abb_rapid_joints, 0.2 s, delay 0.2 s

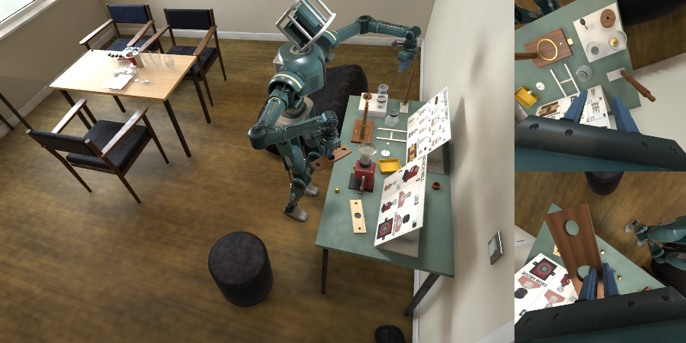R joints 80 87 -73 127 93 -96 -21, 329 -363 1091, 1 -1 -100, -88 48 -1, 11. L joints 83 68 -77 89 87 -97 -1, 468 425 1080, 0 0 -100, 36 93 0, 46. Torso joints 492. Base. Camera 684 -1340 2224, -41 51 -76, 86 50 -13
T_ROB_R: MoveAbsJ [80.5,86.9,-73.4,126.7,93.3,-95.9,-21.3], vmax, fine, tool0;
T_ROB_R: g_MoveTo 11.1;
T_ROB_L: MoveAbsJ [83.1,68.3,-77.2,89.1,87.5,-96.6,-1.0], vmax, fine, tool0;
T_ROB_L: g_MoveTo 45.5;
Set_torso [491.8];
Set_base [0.0,0.0,0.0];

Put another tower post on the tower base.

T_ROB_R: g_MoveTo 0.2;
T_ROB_L: MoveAbsJ [82.4,65.4,-76.4,71.3,84.9,-95.5,0.4], vmax, fine, tool0;
Set_base [-0.1,0.0,0.0];
